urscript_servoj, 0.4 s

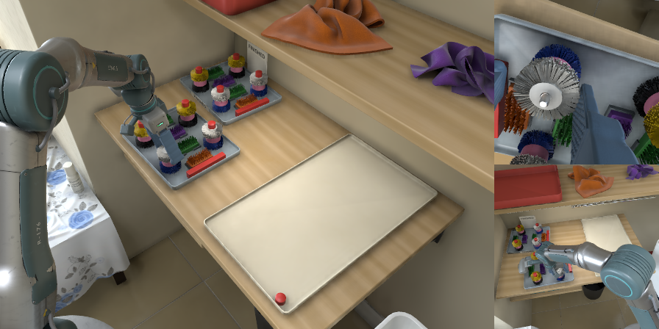R joints -43 28 97 -9 48 47, 480 384 66, 18 0 -98, -3 100 0, 64. Torso joints 25. Base. Camera 155 -412 816, 43 57 -70, 79 -61 -1
servoj([-0.7577, 0.4841, 1.6891, -0.1616, 0.8385, 0.8252])
rq_move(74)
set_torso([0.025])
set_base([0.000, 0.000, 0.0000])

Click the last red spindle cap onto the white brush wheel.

servoj([-0.7594, 0.4856, 1.6846, -0.1610, 0.8410, 0.8263])
set_base([0.000, 0.000, 0.0001])
